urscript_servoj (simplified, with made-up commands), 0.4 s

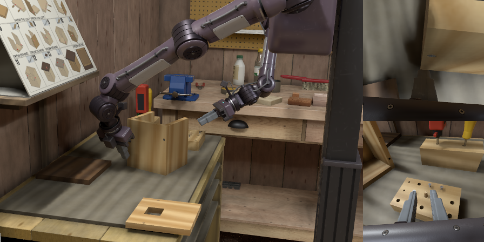R joints 42 65 -124 102 51 -9 -118, 393 -235 104, 79 38 -48, 42 -91 -3, 22. L joints 65 3 -130 16 -35 56 26, 578 107 58, -16 -49 -86, -96 29 1, 0. Torso joints 920. Base. Camera 19 1569 595, 24 -94 -26, -97 -25 2
right: servoj([0.7262, 1.1308, -2.1621, 1.7833, 0.8866, -0.1640, -2.0579])
right: rq_move(204)
left: servoj([1.1270, 0.0507, -2.2721, 0.2833, -0.6089, 0.9822, 0.4548])
left: rq_move(255)
set_torso([0.920])
set_base([0.000, 0.000, 0.0000])

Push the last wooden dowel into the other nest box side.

right: servoj([0.7116, 1.0992, -2.1572, 1.7319, 0.9036, -0.1473, -2.0637])
left: servoj([1.1277, 0.0515, -2.2703, 0.2850, -0.6108, 0.9804, 0.4529])
set_base([0.000, 0.000, -0.0002])
